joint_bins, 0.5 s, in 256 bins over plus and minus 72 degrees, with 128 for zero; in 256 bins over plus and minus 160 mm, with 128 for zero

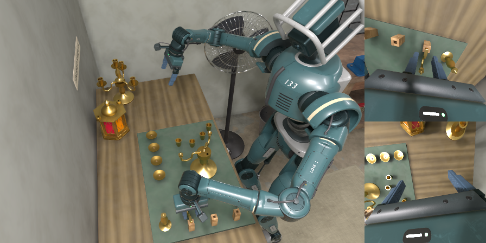R joints 68 60 -47 107 -111 103 30, 496 -338 283, 33 -8 -94, 9 -99 11, 110. L joints 68 42 -69 77 -106 92 121, 542 282 115, -1 0 -100, 100 -1 -1, 34. Torso joints 447. Base. Camera 652 745 1081, -14 -69 -72, -97 23 -3

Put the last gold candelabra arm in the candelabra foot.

128 128 128 128 128 128 128 255 124 125 126 123 124 122 127 79 128 128 128 128
